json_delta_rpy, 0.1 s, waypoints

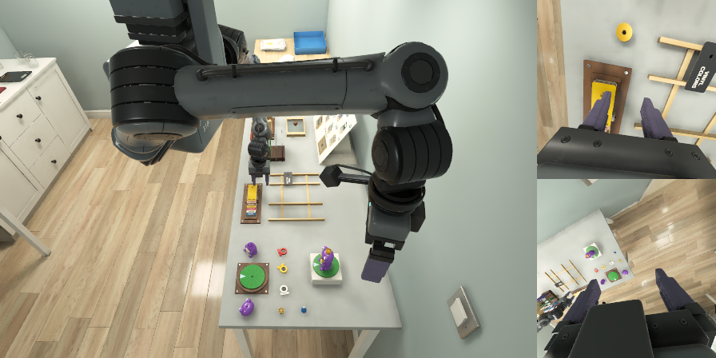R 540 -374 659, 0 0 -100, 0 -100 0, 94. L 111 248 64, 0 0 -100, 97 26 0, 50. Base. Camera 468 -675 1109, -23 66 -72, 96 28 -5

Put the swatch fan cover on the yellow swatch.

{"right": {"position": {"x": 0.2, "y": 0.1, "z": -0.2}}, "left": {"position": {"x": 83.2, "y": 80.4, "z": -9.2}, "rotation": {"roll": -0.2, "pitch": 0.1, "yaw": -0.7}}, "base": {"forward": 0.5, "left": 0.2, "turn_left": 0.0}}
